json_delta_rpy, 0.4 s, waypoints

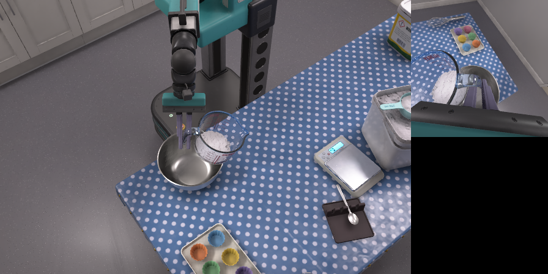R 459 573 210, 33 39 -86, 82 -57 6, 13. Camera 777 1215 1282, -30 -48 -82, -81 58 -4

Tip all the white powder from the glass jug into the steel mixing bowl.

{"arm": {"position": {"x": 81.4, "y": -61.7, "z": 25.5}, "rotation": {"roll": -3.8, "pitch": -6.6, "yaw": -1.2}, "grip": 0.00}}
